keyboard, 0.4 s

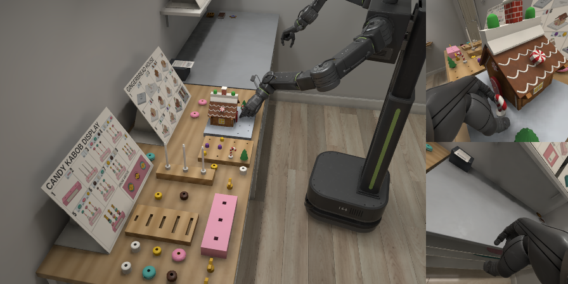R 399 806 1896, 0 100 0, -78 0 62, 20, tips 13 17 105, 13 62 106, 5 36 62, -8 34 56, -18 33 50. L 127 935 1405, -45 87 19, 43 2 90, 16, tips 13 -19 104, 13 -59 106, 6 -36 60, -8 -33 52, -18 -32 47. Base. Camera 969, -1 62 79, 100 1 0

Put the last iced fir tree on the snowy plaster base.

L> d13 r32 s19 z6 thumb 0 2 0 index 0 -4 0 middle -1 0 2 ring 0 0 3 little 0 -1 3
